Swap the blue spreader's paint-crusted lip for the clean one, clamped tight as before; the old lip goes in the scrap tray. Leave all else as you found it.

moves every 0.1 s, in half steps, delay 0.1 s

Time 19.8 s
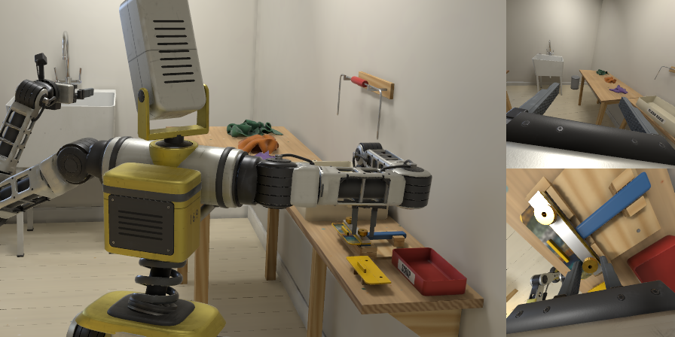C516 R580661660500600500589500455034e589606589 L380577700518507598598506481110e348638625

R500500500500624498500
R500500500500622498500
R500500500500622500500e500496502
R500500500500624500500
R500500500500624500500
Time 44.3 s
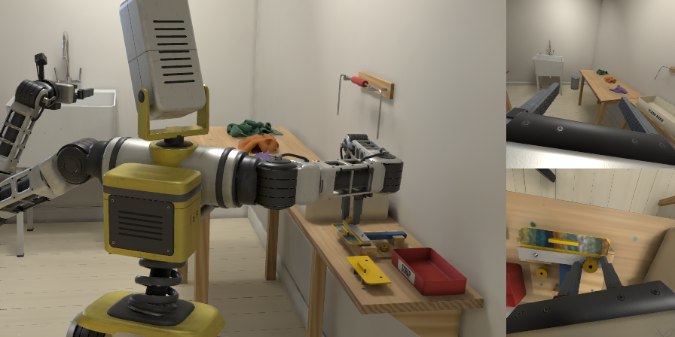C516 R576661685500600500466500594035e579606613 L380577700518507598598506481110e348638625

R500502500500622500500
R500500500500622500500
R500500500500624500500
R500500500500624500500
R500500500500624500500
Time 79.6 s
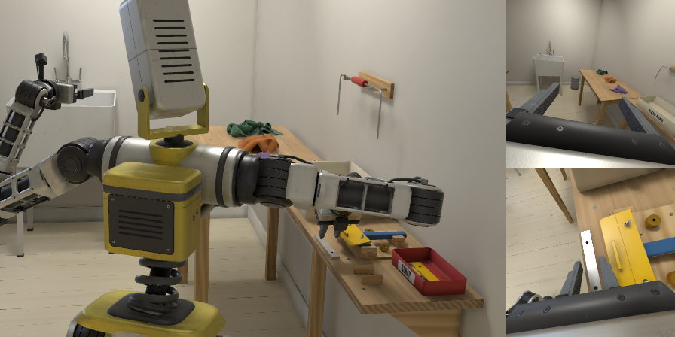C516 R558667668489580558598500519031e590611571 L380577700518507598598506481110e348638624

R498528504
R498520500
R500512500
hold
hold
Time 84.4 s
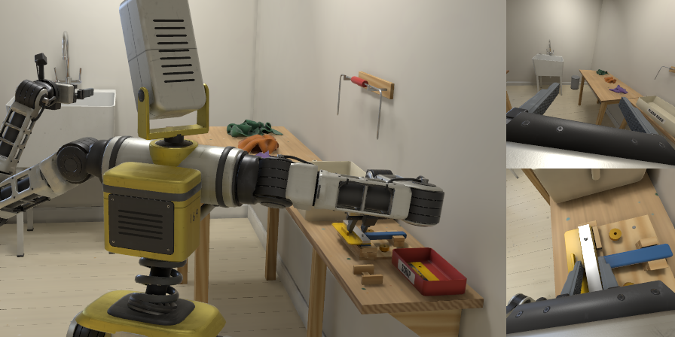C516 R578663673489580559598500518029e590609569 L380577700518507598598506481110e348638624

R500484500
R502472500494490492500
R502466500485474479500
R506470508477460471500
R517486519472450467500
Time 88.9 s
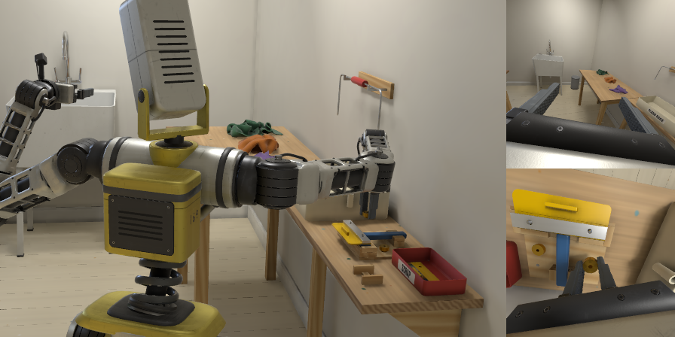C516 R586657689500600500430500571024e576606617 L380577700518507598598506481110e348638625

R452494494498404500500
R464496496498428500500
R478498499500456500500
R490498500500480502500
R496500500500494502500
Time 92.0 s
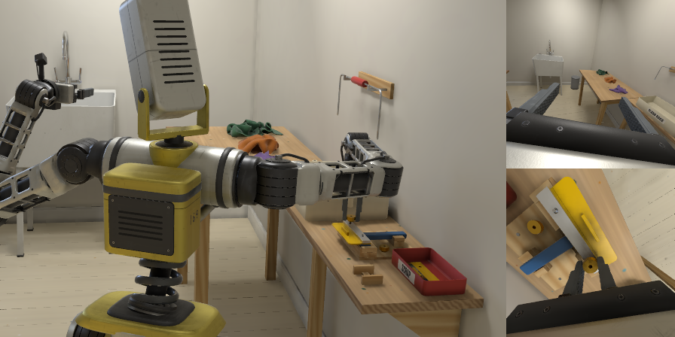C516 R576660685500600500401500516024e579608613 L380577700518507598598506481110e348638625

R500508500
hold
R500504500
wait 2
R500504500500550500500
R500504500500600500500
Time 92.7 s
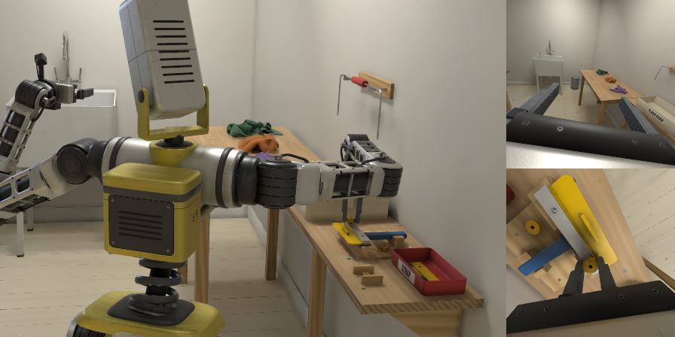C516 R576661685500600500404500528024e579608613 L380577700518507598598506481110e348638625

R500504500500622500500
R498504500500624500500
R498504500500624500500
R498504500500624500500
R498504500500624500500
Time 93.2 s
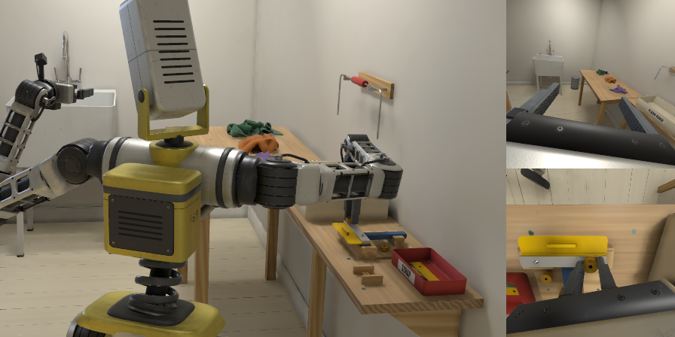C516 R576661685500600500482500598024e579609613 L380577700518507598598506481110e348638625

R498504502500622500500
R498504502500622500500
R500504500500624500500
R500504500500624500500
R500504500500624500500
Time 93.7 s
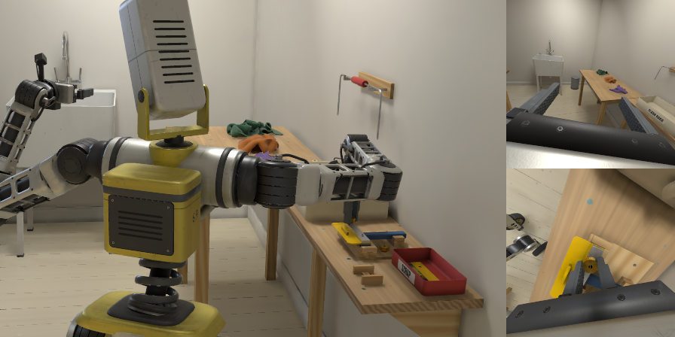C516 R576661685500600500580500560024e578610613 L380577700518507598598506481110e348638625

R500504500500624500500
R500504500500624500500
R502504500500624500500
R502504502500624500500e500498500
R502504500500624500500
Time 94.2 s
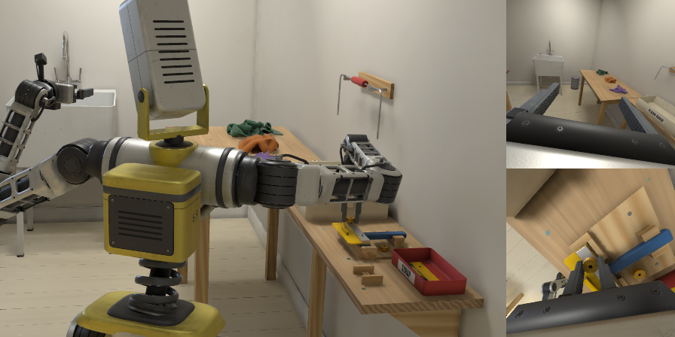C516 R576661685500600500589500454024e578611613 L380577700518507598598506481110e348638625

R502504500500624500500
R502504500500624500500
R502504500500626500500
R502504500500626500500
R502504500500624500500
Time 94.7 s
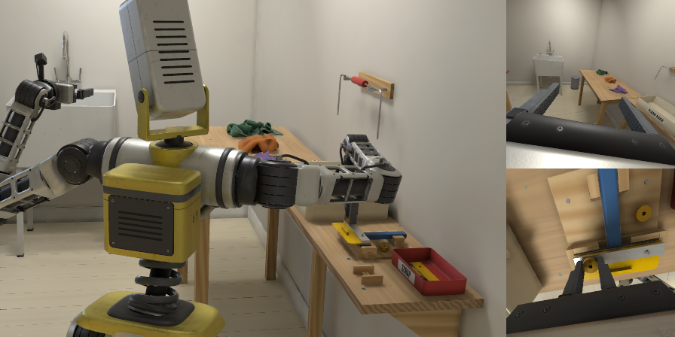C516 R576661685500600500498500400024e578612613 L380577700518507598598506481110e348638625

R502504498500624500500
R502504498500624500500
R502504498500624500500
R502504498500616500510
R502504498500574500500
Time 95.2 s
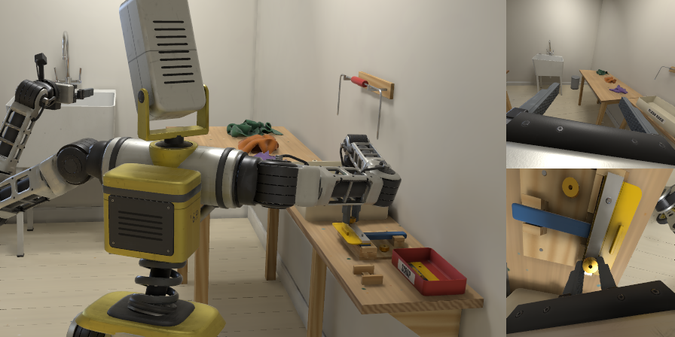C516 R576661685500600500410500456034e578613613 L380577700518507598598506481110e348638625

R500502500500530500500
hold
R500500500500492500500
R500500500500450500500
R500500500500404500500
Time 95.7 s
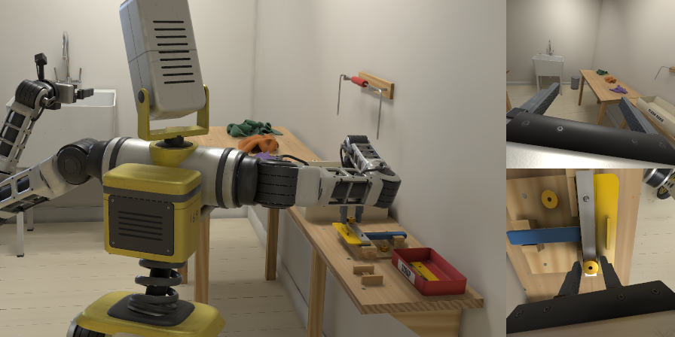C516 R576662685500600500411500455034e578614613 L380577700518507598598506481110e348638625

R500500500500382500500
R500500500500378500500
R500500500500378500500
R500498500500378500500
R500498500500378500500
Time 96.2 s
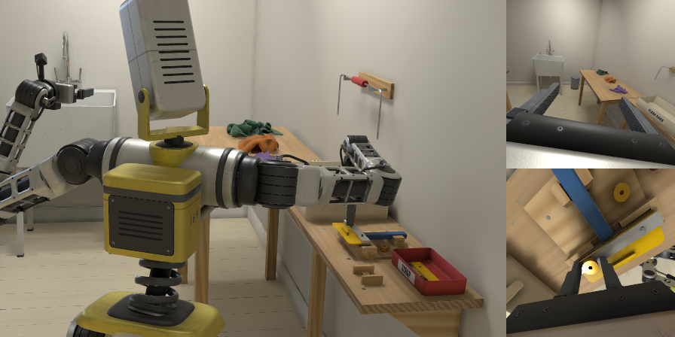C516 R576661685500600500499500400034e578612613 L380577700518507598598506481110e348638625

R500500500500378500500
R502500500500378500500
R502500500500378500500
R500500500500378500500
R500500498500378500500
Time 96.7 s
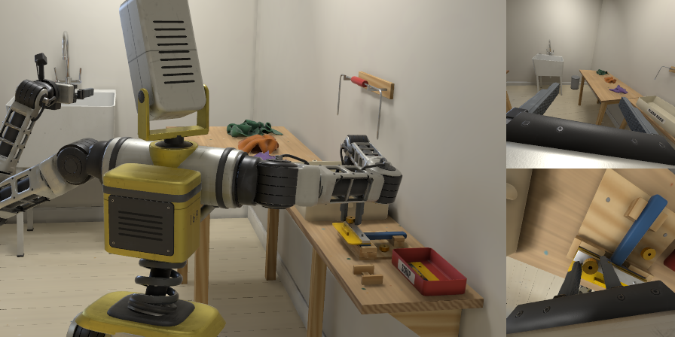C516 R576661685500600500589500455034e578611613 L380577700518507598598506481110e348638625

R500500500500376500500
R500500500500376500500
R500498500500378500500
R500498500500378500500
R500500500500378500500
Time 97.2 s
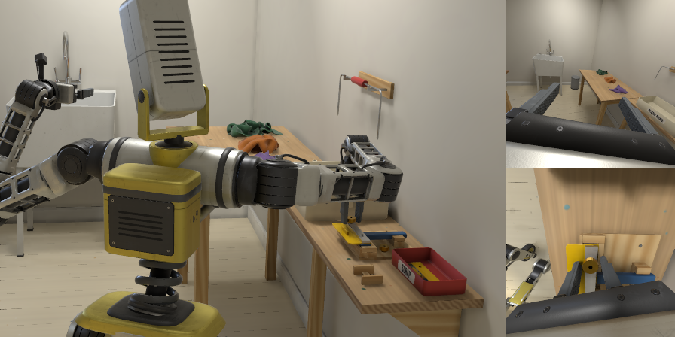C516 R576661685500600500580500560034e579610613 L380577700518507598598506481110e348638625

R500500500500378500500
R500500500500378500500
R500500500500378500500
R500500500500378500500
R500500500500378500500
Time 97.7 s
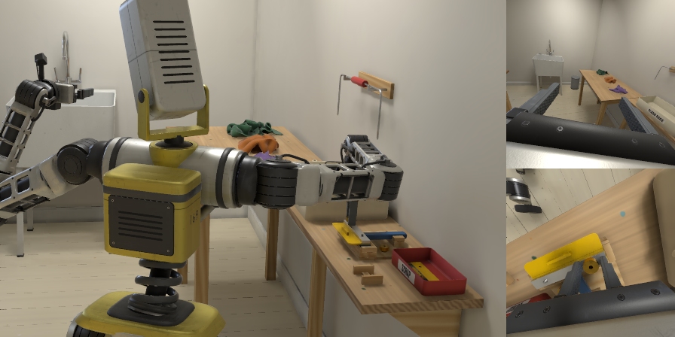C516 R576661685500600501481499598034e579609613 L380577700518507598598506481110e348638625

R500500500500376500500
R500498500500376500500
R500498500500378498500
R500500500500386498465
R500500500500428500500
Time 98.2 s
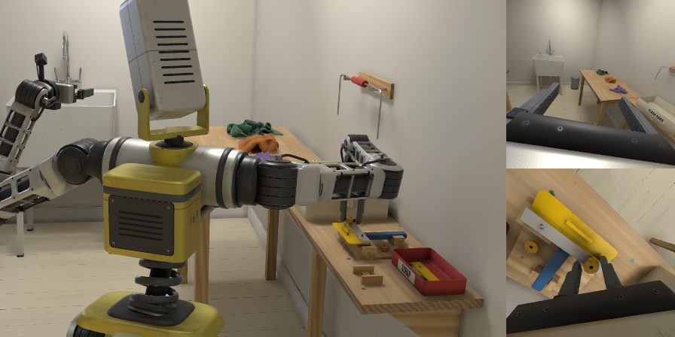C516 R576661685500600500404500528024e579609613 L380577700518507598598506481110e348638625

R500500500500472500500
hold
hold
hold
R500500500500550500500
R500500500500600500500
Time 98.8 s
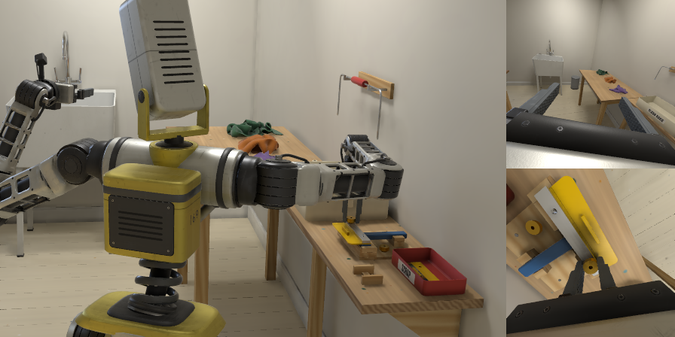C516 R576661685500600500402500519024e579609613 L380577700518507598598506481110e348638625

R500500500500620500500e500496500
R500500498500622500500
R500500498500622500500
R500500500500622500500
R500500500500624502500
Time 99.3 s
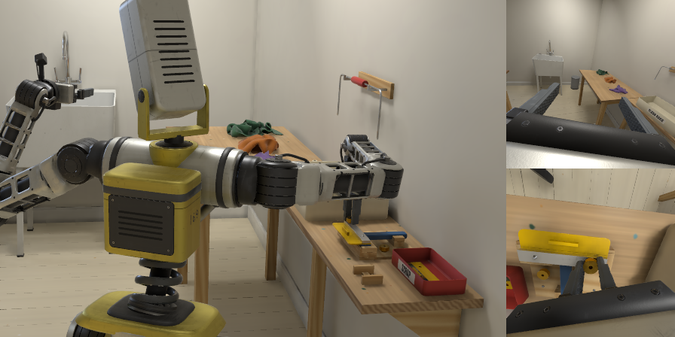C516 R576661685501600500471500596024e579609613 L380577700518507598598506481110e348638625

R500500500500624502500
R500500500500622500500
R500500498500622500500
R500500498500622500500
R502500498500622500500
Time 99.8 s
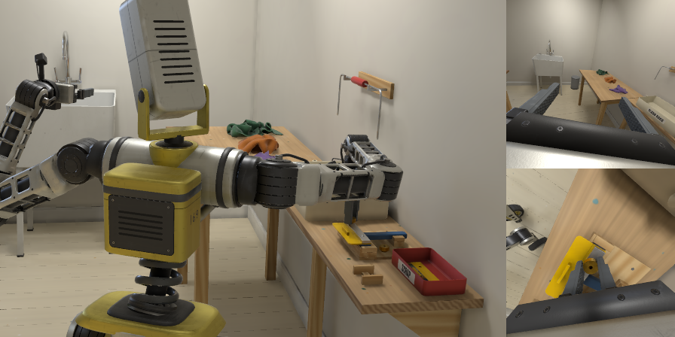C516 R576661685500600500574500568024e579610613 L380577700518507598598506481110e348638625

R502500498500624500500
R500500498500624500500
R500500498500622500500
R500500498500622500500
R500500498500622500500
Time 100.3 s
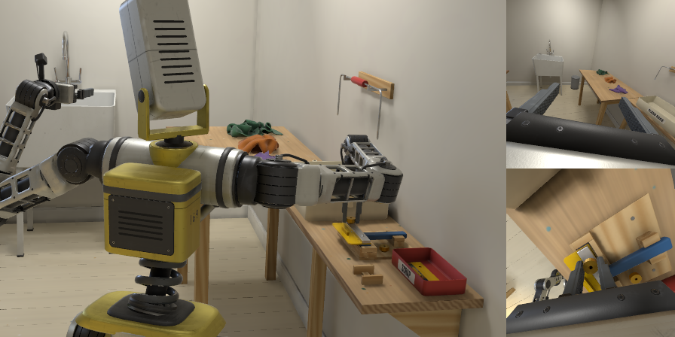C516 R576661685500600501593500464024e579611613 L380577700518507598598506481110e348638625

R500500498500622500500
R500500498500622500500
R500500498500624500500
R500500498500624502500
R500500498500622502500e500500502
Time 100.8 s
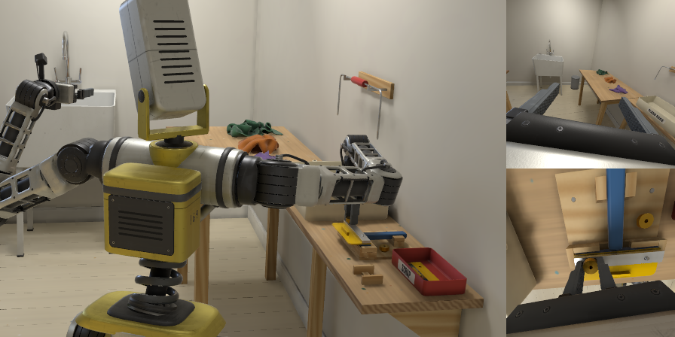C516 R576661685501600500508500400024e578613613 L380577700518507598598506481110e348638625

R500500500500622500500
R500500500500622500500
R500500500500622500500
R500500500500614500511
R500500500500574500500
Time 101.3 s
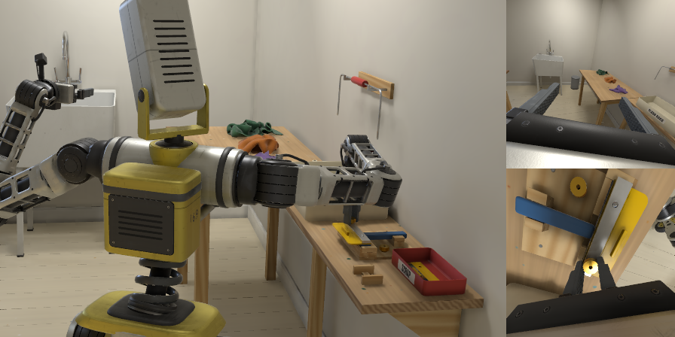C516 R576661685500600500415500448024e578614613 L380577700518507598598506481110e348638625

hold
R500502500500504500500
R500502500500492500500
R500500500500450500500
R500500500500406500500
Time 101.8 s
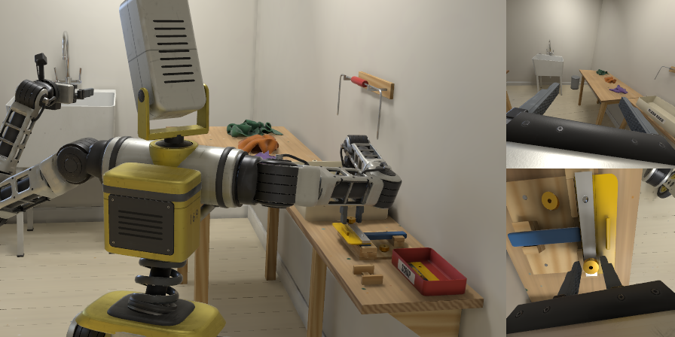C516 R576661685500600500407500463035e578614613 L380577700518507598598506481110e348638625

R500500500500382500500
R500500500500378500500
R500498500500378500500
R500498500500378500500
R500500500500378500500
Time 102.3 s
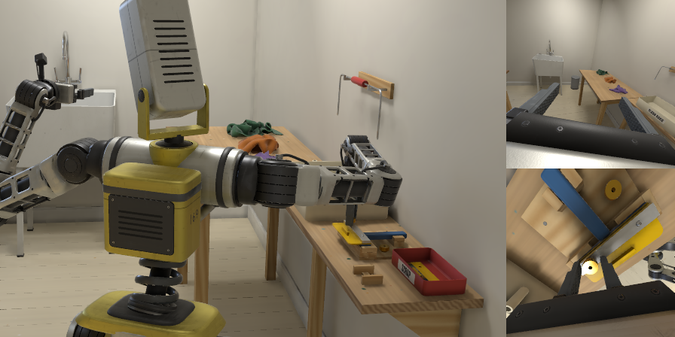C516 R576661685500600500488500401035e578612613 L380577700518507598598506481110e348638625

R500500500500378500500
R500500500500378500500
R500500500500378500500
R500500500500378500500
R500500500500376500500
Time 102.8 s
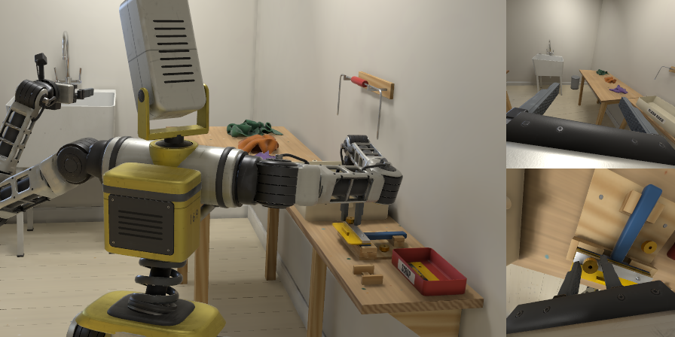C516 R576661685500600500584500445035e578611613 L380577700518507598598506481110e348638625

R500500500500376500500
R500500500500378500500
R500500500500378500500
R500500500500378500500
R500500500500378500500
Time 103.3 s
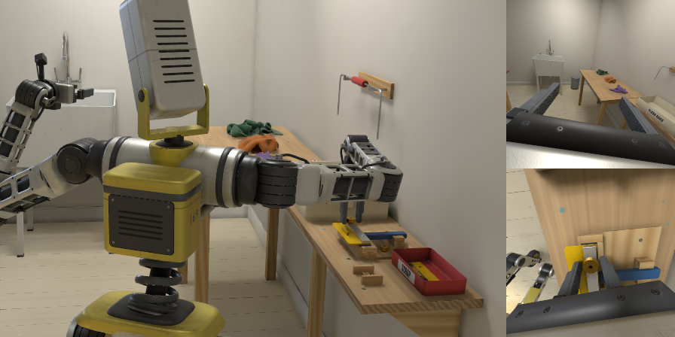C516 R576661685500600500586500551035e579610613 L380577700518507598598506481110e348638625

R500500500500378500500
R500500500500378500500
R500500500500378500500
R500500500500376500500
R500500500500376500500
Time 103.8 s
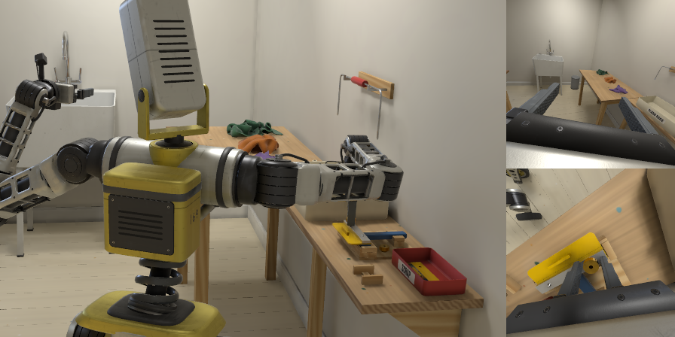C516 R576661685500600500492500600035e579609612 L380577700518507598598506481110e348638625

R500500500500378500500
R500500500500378500500
R500500500500378500500
R500500500500386500465
R500500500500428500500
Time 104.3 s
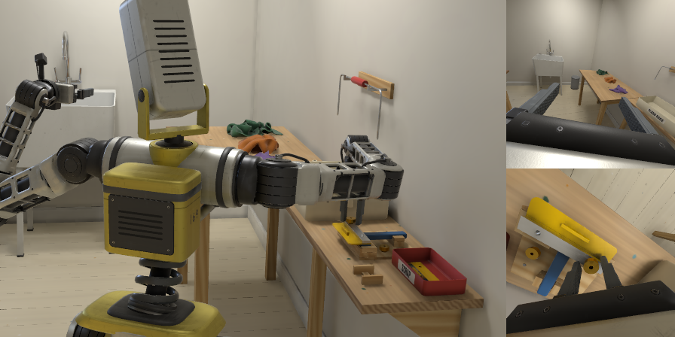C516 R576661685500600500407500537030e579609612 L380577700518507598598506481110e348638625

R500500500500472500500
hold
hold
hold
R500500500500550500500
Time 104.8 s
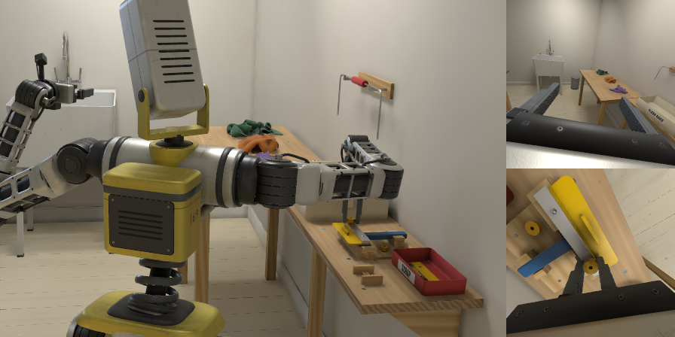C516 R576661685500600500401500516025e579609612 L380577700518507598598506481110e348638625

R500500500500600500500
R500500500500620500500
R500500500500622500500e500496502
R500500500500622500500
R500500500500622500500
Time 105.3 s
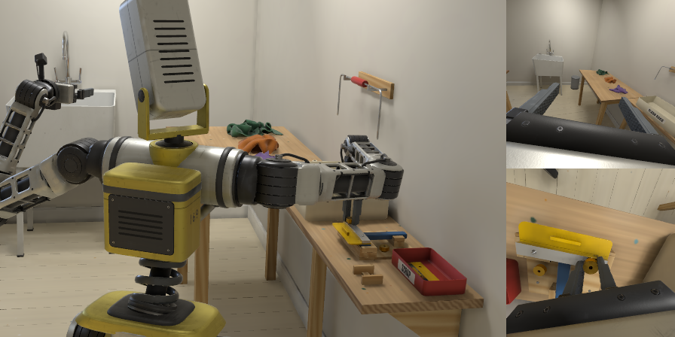C516 R576661685500600500461500592025e579609612 L380577700518507598598506481110e348638625

R500500500500622500500
R500500500500624500500
R500500500500624500500
R500500498500622500500
R500500498500622500500
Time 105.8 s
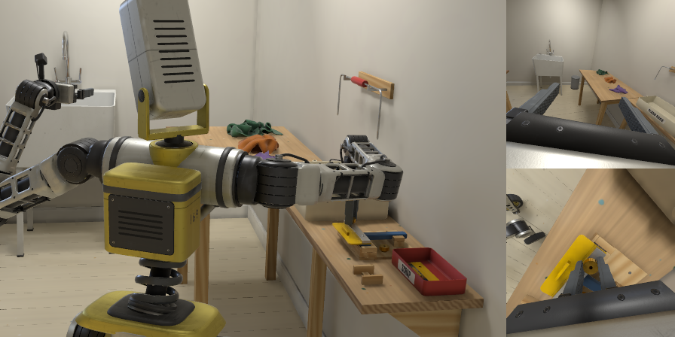C516 R576661685501600500566500575025e579610613 L380577700518507598598506481110e348638625

R500500498500622500500
R502500498500622502500
R502500498500622500500
R502500498500624500500
R500500498500624500500
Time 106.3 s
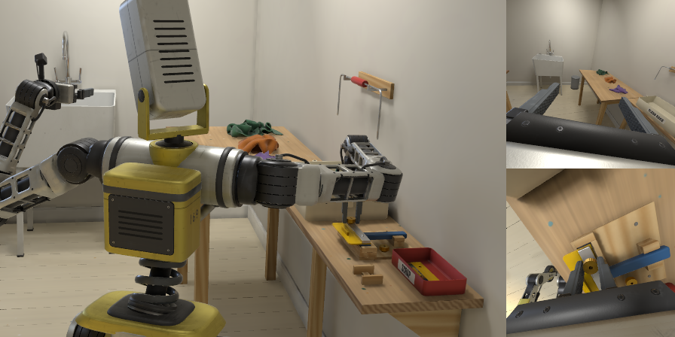C516 R576661685500600500597500474025e578611613 L380577700518507598598506481110e348638625

R500500498500622500500
R500500498500622500500
R500500498500624500500
R500500498500624500500
R500500498500622500500
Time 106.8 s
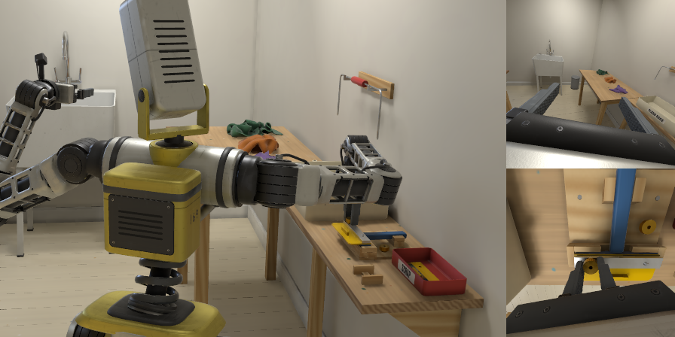C516 R576662685500600500519500402025e578612613 L380577700518507598598506481110e348638625

R500500500500622500500e502496496
R500500500500622500500
R500500500500622500500
R500500500500622500500
R500500500500614500510
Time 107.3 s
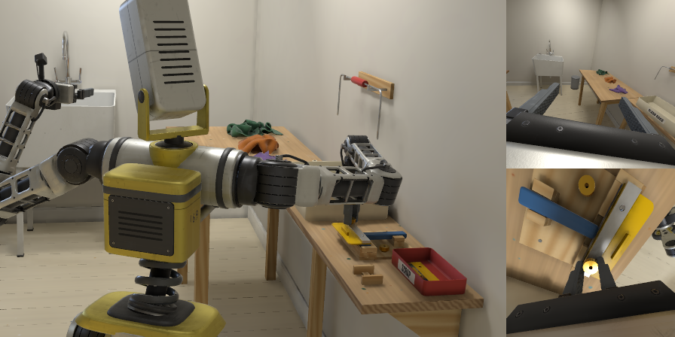C516 R576662685500600500421500439025e578613613 L380577700518507598598506481110e348638625

R500500500500574500500
R500500500500530500500
hold
R500500500500490500500
R500500500500448500500
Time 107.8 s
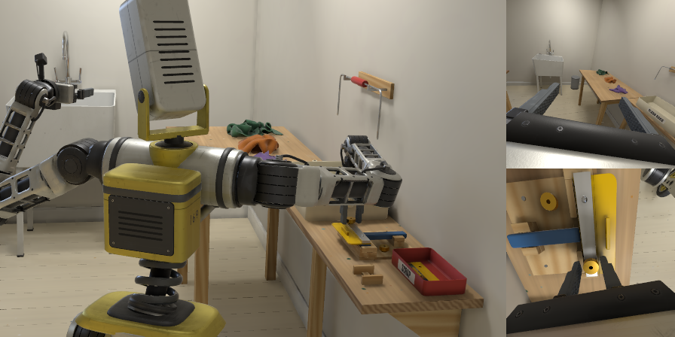C516 R576662685500600500406500466035e578613613 L380577700518507598598506481110e348638625

R500500500500404500500
R500500500500382500500
R502500500500378500500
R502500500500378500500
R500500500500376500500
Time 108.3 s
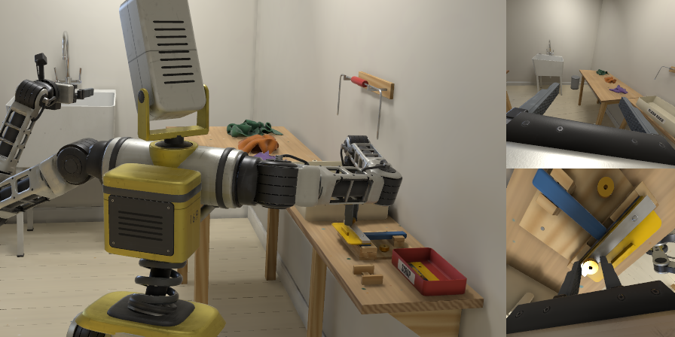C516 R576662685500600500477500403035e578612613 L380577700518507598598506481110e348638625

R500500500500376500500
R500498500500378500500
R500498500500378500500
R500500500500376500500
R500502500500376500500
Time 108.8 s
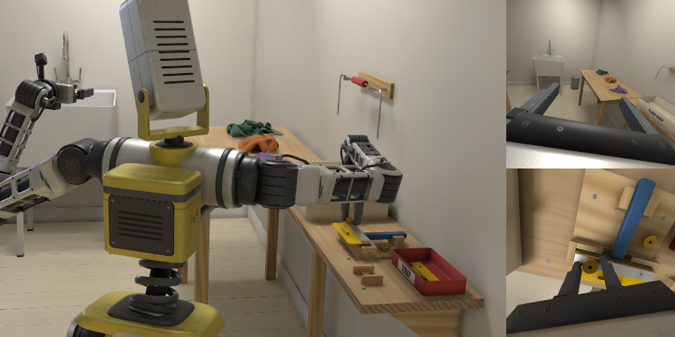C516 R576661685500600500578500437035e578611613 L380577700518507598598506481110e348638625

R500500500500376500500
R500500500500376500500
R500500500500378500500
R500500500500378500500
R500498500500376500500
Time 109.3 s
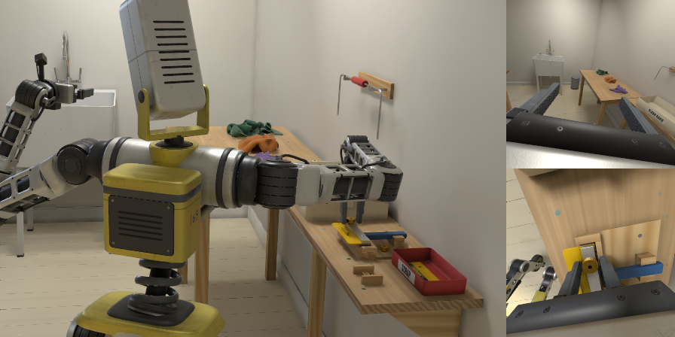C516 R576662685501600500590499543035e579610613 L380577700518507598598506481110e348638625

R500498500500376502500
R500500500500376500500
R500500500500378500500
R500500500500386500465
R500500500500426500500
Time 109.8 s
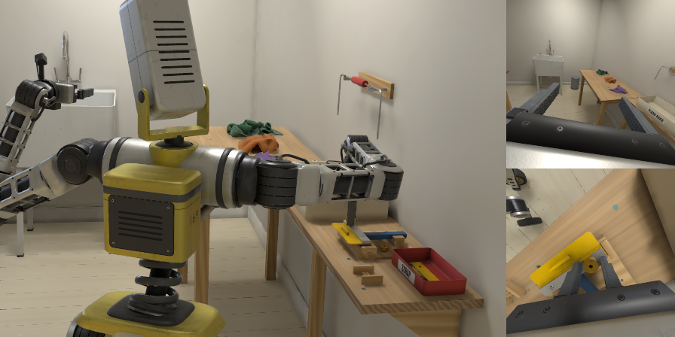C516 R576661685500600501502499600025e579609612 L380577700518507598598506481110e348638625

hold
hold
R500500500500508500500
R500502500500550500500
R500502500500596500500
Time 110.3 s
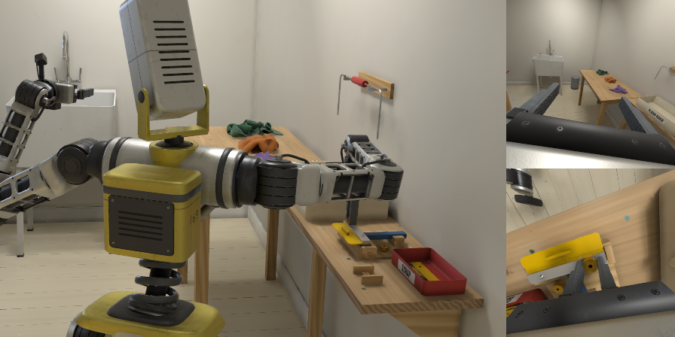C516 R576661685500600500504500600025e579609613 L380577700518507598598506481110e348638625

R500502500500618500500
R500502500500622500500
R500502500500624500500
R500502500500624500500
R500502500500624500500
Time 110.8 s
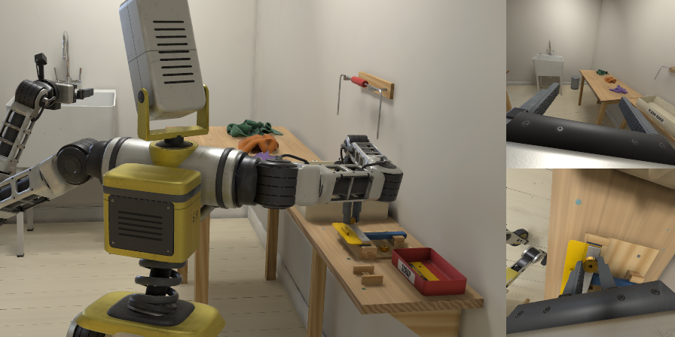C516 R576661685500600500591500542025e579611613 L380577700518507598598506481110e348638625

R500502500500622500500e500498500
R500502500500622500500
R500502500500624500500
R500502500500624500500
R502502500500624500500
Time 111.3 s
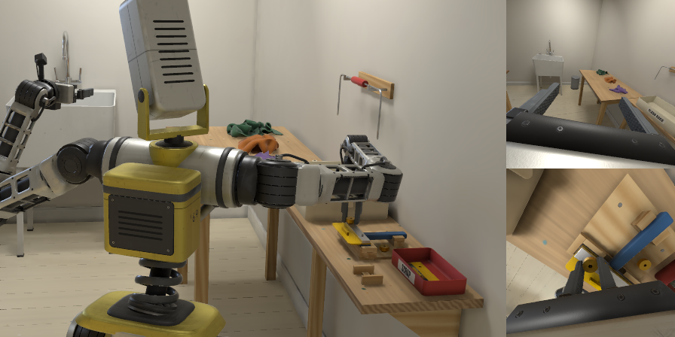C516 R576661685500600500577500436025e578611613 L380577700518507598598506481110e348638625

R502502500500624500500
R502502500500624500500
R502502498500624500500
R502502498500622500500
R502500498500604500500
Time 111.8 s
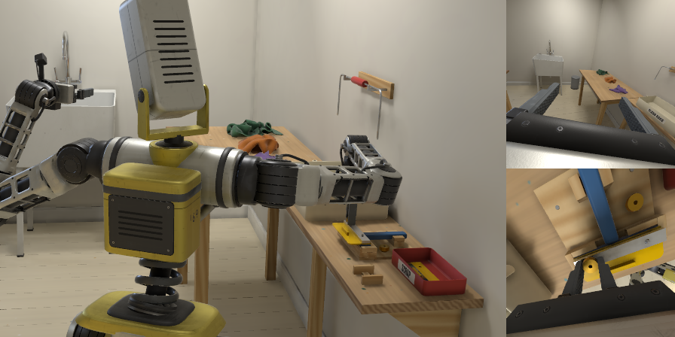C516 R576661685500600500478500402025e578612613 L380577700518507598598506481110e348638625

R500500498500580500500
R500500498500554500500
R500500498500534500500
R500500500500518500500
hold
